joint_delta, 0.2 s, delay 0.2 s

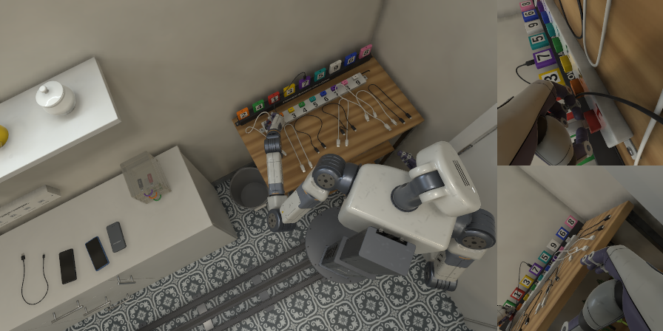R joints -25 12 -10 104 112 -45 -20, 346 -31 841, -3 100 2, 100 3 1, 96, tips 15 -12 123, 21 106 124, 4 106 125, -13 107 122, -28 104 102. L joints -36 16 44 118 42 -32 -83, 330 592 866, 37 80 -47, -89 45 6, 4, tips 18 -33 106, 21 -59 108, 6 -45 63, -10 -43 57, -22 -41 52. Torso joints 722. Base. Camera -270 212 2256, 23 25 -94, 42 -90 -13

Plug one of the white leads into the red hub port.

R501500498501497503502500r500500500 L496503491480508522490496t502483491i500516490m500500499r500500500l500500500 B500500500
